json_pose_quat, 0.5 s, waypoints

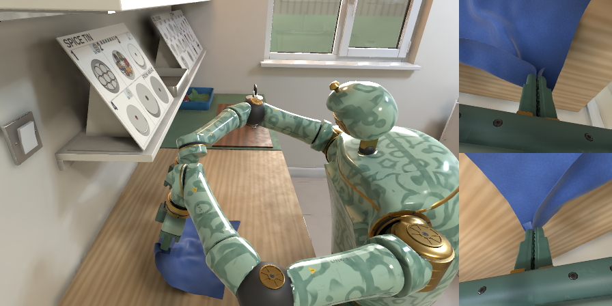R 669 -95 110, 30 -16 -94, 47 88 1, 2. L 654 112 116, 34 -1 -94, 0 100 -1, 2. Base. Camera 480 656 676, 3 -88 -47, -100 -4 2
{"right": {"position": [0.669, -0.095, 0.110], "rotation": [0.169, 0.239, 0.955, -0.039], "gripper": 0.002}, "left": {"position": [0.654, 0.112, 0.116], "rotation": [0.173, 0.002, 0.985, -0.004], "gripper": 0.002}, "base": [0.000, 0.000, 0.000]}

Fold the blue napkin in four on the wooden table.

{"right": {"position": [0.665, -0.096, 0.108], "rotation": [0.164, 0.251, 0.953, -0.042], "gripper": 0.001}, "left": {"position": [0.653, 0.111, 0.114], "rotation": [0.169, 0.010, 0.986, -0.005]}, "base": [0.000, 0.001, 0.000]}
